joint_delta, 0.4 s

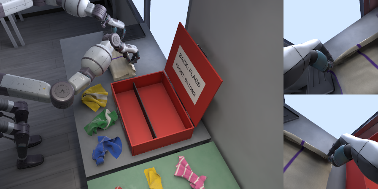R joints 99 24 -69 75 41 -70 49, 955 -63 96, 2 0 -100, 100 1 2, 0, tips 21 54 151, 30 69 154, 6 67 152. L joints 111 38 -89 78 56 -57 50, 947 204 94, 1 1 -100, -100 1 -1, 0, tips 21 -53 151, 28 -70 154, 6 -66 152. Torso joints 405. Base. Camera 635 -1239 1254, 20 59 -78, 95 -32 0

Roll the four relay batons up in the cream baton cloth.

R507532501581509454530500t503521491i499481492m500497499 L513536508577496461527500t504477490i501518493m501505498 B500500500
